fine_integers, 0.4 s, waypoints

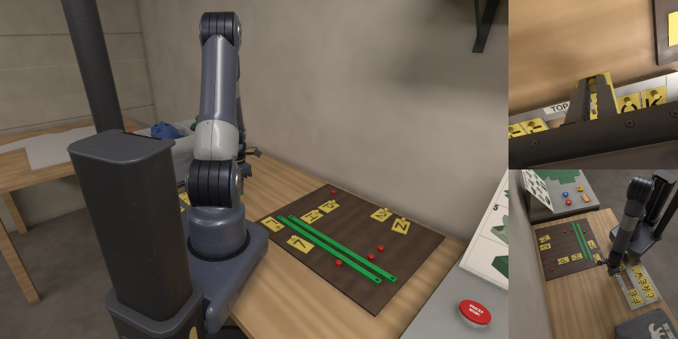R 373 114 82, 1 -3 -100, -41 -91 2, 11. Base. Camera -420 -342 625, 80 40 -45, 44 -90 -1
37257,11376,8204,30446,-6506,231,1097,0,0,0

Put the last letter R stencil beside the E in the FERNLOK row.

35153,21241,7136,30513,-6528,168,695,-6,2,1
